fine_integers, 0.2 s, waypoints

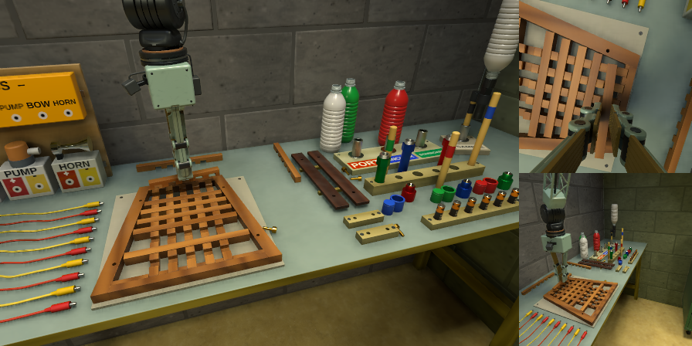R 810 -351 82, 1 -1 -100, 100 9 1, 15. Base. Camera 152 -356 429, 84 -23 -50, -27 -96 -2
81004,-35103,8164,21079,23096,-17,1469,0,0,0

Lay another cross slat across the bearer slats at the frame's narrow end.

80631,-34156,6849,22193,22202,7,0,-1,4,3
